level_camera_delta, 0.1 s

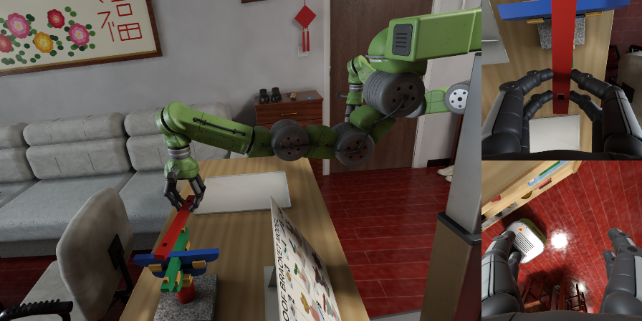R 478 456 1338, -4 100 1, 50 2 87, 126, tips 18 -74 147, 18 74 147, -18 74 147, -18 -74 147. L -211 444 738, -6 100 -4, -99 -5 15, 21, tips 18 18 146, 18 -19 146, -18 -19 146, -18 18 146. Base. Camera 705, -5 40 91, 99 12 0

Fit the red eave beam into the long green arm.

R500500500t500500500i500500500r500500500 L482521466500489495485t500490496i500517494m500516494r500484493 B500500500
